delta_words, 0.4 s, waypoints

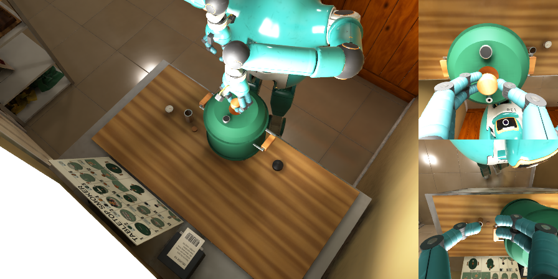R -23 915 755, 0 100 -1, 79 0 -62, 22, tips 0 -20 130, 12 18 130, -12 19 131. L 27 913 558, 0 100 -1, -71 1 71, 24, tips 0 21 144, 12 -18 146, -12 -21 146. Base. Camera 2087, -6 90 42, 100 6 0

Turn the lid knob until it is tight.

R right 0 close 1t500500500i500500500m500500500 L left 1 down 6 away 2 cw 42 tipright 1 close 15t500468483i500526489m500528488 B500500500
